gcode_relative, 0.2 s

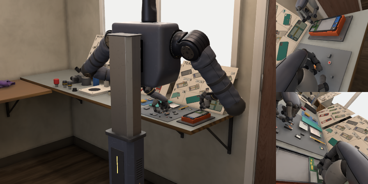R 515 -7 874, 13 30 -95, 39 86 32, 0, tips 21 44 80, 17 48 125, 6 43 74, -10 40 66, -22 39 60. L 378 184 844, 2 -1 -100, -73 68 -2, 4, tips 18 -33 106, 18 -61 107, 6 -44 75, -10 -40 66, -22 -39 60. Base. Camera -1155 -1012 1479, 72 65 -25, 67 -75 -1

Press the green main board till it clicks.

T2 G91 G1 X4.1 Y-21.8 Z-0.1 A0.2 B-0.5 C14.0 S4.1
